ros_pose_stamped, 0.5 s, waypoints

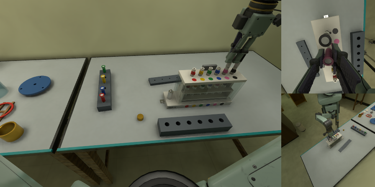R 767 -82 235, 1 1 -100, -94 -35 -1, 17. Base. Head 26 46. Camera 226 35 483, 63 30 -72, 44 -90 0
pose: {position: {x: 0.7668, y: -0.0820, z: 0.2347}, orientation: {x: -0.822, y: 0.569, z: -0.002, w: 0.006}}
gripper: {position: 0.0168}
base: {forward: 0.0000, left: 0.0000, turn_left: 0.000}
head: {pan: 0.453, tilt: 0.803}

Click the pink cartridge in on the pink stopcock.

pose: {position: {x: 0.7688, y: -0.0843, z: 0.2353}, orientation: {x: -0.822, y: 0.570, z: 0.000, w: 0.002}}
gripper: {position: 0.0279}
base: {forward: 0.0000, left: -0.0001, turn_left: 0.000}
